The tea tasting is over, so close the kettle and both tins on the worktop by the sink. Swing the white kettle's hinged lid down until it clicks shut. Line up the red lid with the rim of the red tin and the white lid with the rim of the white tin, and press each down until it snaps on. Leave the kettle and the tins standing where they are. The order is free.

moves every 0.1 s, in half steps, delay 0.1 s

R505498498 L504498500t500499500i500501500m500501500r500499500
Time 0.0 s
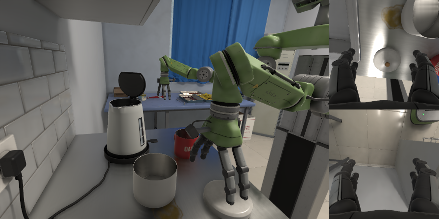C517 R501567551500600500536500407126t518426647i518574647m482574647r482426647e569520516 L534566333500600500464500593126t518574647i518426647m482426647r482574647e606519360

R502492486498500504500t500506500i500494500m500494500r500506500 L508502501498500504500t500494500i500506500m500506500r500494500
R500482465496500509500t500512500i500489500m500489500r500511500 L515508507499502508500t500488500i500512500m500512500r500488500
R496470441495500515500t500511500i500489500m500489500r500511500 L520512509497502512500t500489500i500512500m500512500r500488500
R494462421493500521500t500509499i500490499m500490499r500511499 L520512509496502514500t500491500i500511500m500511500r500489500
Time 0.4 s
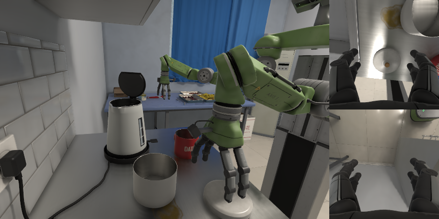C517 R500565546496600498536500407115t518435647i518565647m482565647r482435647e570521515 L535567334496600499464500593114t518565647i518435647m482435647r482565647e608522361

R492458411492500523500t500506500i500489500m500489500r500511500 L520514509496502514500t500494500i500511500m500511500r500489500
R492456406489500524500t500505500i500489500m500489500r500511500 L519514511497502512500t500495500i500511500m500511500r500489500
R489456407489500524500t500506500i500488500m500488500r500512500 L519514511495502511500t500495500i500511500m500511500r500489500
R487458407489498524500t500507500i500489500m500489500r500511500 L517512510495504511500t500493500i500511500m500511500r500489500
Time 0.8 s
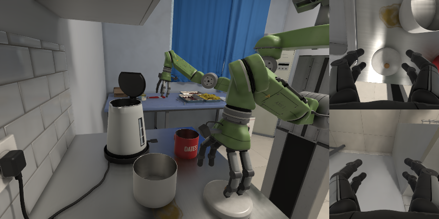C517 R497555525477597492536501407091t518444647i518551647m482551647r482449647e575530505 L539571336486599495466500594090t518556647i518450647m482450647r482550647e617534365

R487458407489498524500t500508500i500489500m500489500r500511500 L517512510496504514500t500492500i500511500m500511500r500489500
R489456407489500524500t500508500i500495500m500495500r500505500 L519512511496502514500t500491500i500505500m500505500r500495500
R490456406489500524500t500508500i500495500m500495500r500505500 L519514511497502512500t500491500i500505500m500505500r500495500
R490454406489500524500t500509500i500497500m500497500 L520514509495502511500t500491500i500504500m500504500r500496500
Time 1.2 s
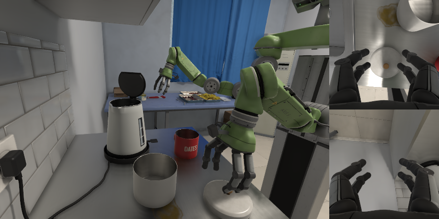C517 R493547508463592486536501407074t518453647i518542647m482542647r482458647e576535500 L541573338477597493468499595073t518547647i518458647m482458647r482542647e622540368

R489456407488500526500t500501500i500493499m500493499r500507499 L518514508496502514500t500503500i500502500m500502500r500498500
R487458407488500526500t500512499i500477496m500477496r500523496 L517514510496502514500t500493499i500517497m500517497r500483497
R487458407489498524500t500503500i500499500m500499500r500501500 L519514511497502512500t500497500i500501500m500501500r500499500
R490456406489498524500i500505501m500505501r500495501 L519514511495502511500
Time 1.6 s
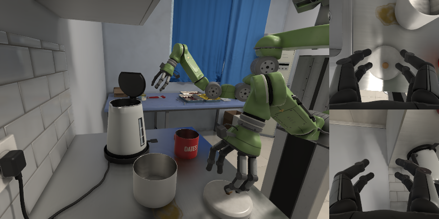C517 R489537486446581479536500407048t518464646i518527645m482527645r482473645e576542490 L545576341467594490469500595054t518539647i518469646m482469646r482531646e631550371

R490456406490500526500 L517514510495504511500t500499500
R489458407490500526500 L517512510496504514500
R487458407488500526500 L515508507498502510500
R487458407489500524500
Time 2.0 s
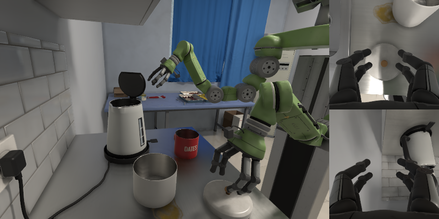C517 R487529469434570474536500407061t518461647i518538647m482538647r482462647e576546484 L547579343460591488471500596060t518538647i518462647m482462647r482538647e637555374

R487458407491500525500 L502500501
R487458407490498526500
R488458409490498526500
R489460412489500524500
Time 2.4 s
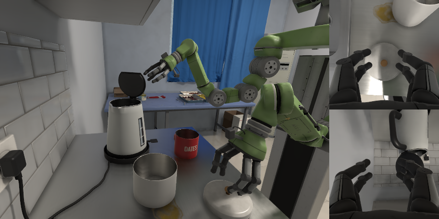C517 R482519447421554469537500407061t518461647i518538647m482538647r482462647e576549472 L547579343460591488471500596060t518538647i518462647m482462647r482538647e638556374

R493464424491500520500
R495472443493500516500
R498484466497500512500
R501492487
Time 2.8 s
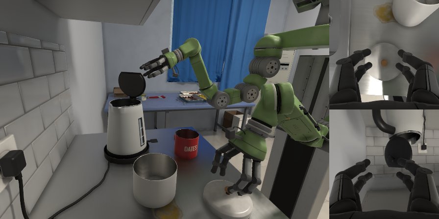C517 R480513434416543467536500407061t518461647i518538647m482538647r482462647e576549465 L548579343460591488471500596060t518538647i518462647m482462647r482538647e638556374

hold
hold
hold
hold
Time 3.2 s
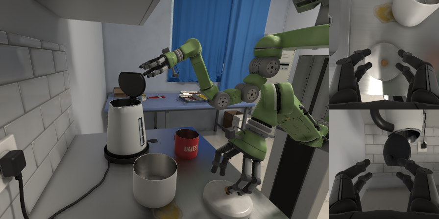C517 R480513434416542467536500407061t518461647i518538647m482538647r482462647e577550465 L548579343460591488471500596060t518538647i518462647m482462647r482538647e638556374

hold
R504498500 L504498500
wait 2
Lt500499500i500501500m500501500r500499500
L502508501t500494500i500506500m500506500r500494500
L502518501t500488500i500512500m500512500r500488500
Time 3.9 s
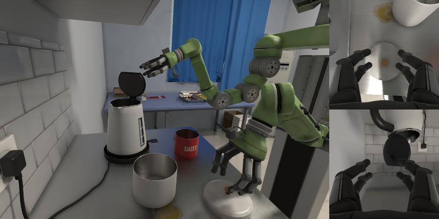C517 R481513434416542467536500407061t518461647i518538647m482538647r482462647e577550465 L548579343460591488471500596059t518538647i518462647m482462647r482538647e639556374

L502526501t500488500i500512500m500512500r500488500
L501526503t500488500i500513500m500513500r500487500
L501524503t500488500i500513500m500513500r500487500
L500522500t500488500i500513500m500513500r500487500
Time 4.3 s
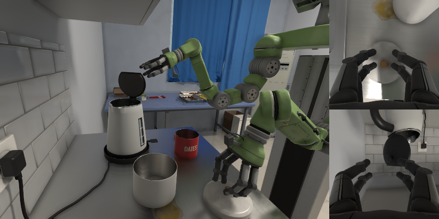C517 R481513434416542467536500407061t518461647i518538647m482538647r482462647e577550465 L548585343460591488471500596027t518521647i518478647m482478647r482522647e640559375

L500514500t500496499i500507498m500507498r500493498
L502504501t500488495i500519492m500519492r500481492
Lt500480489i500530483m500533482r500467482
Lt500475486i500534478m500540475r500460475
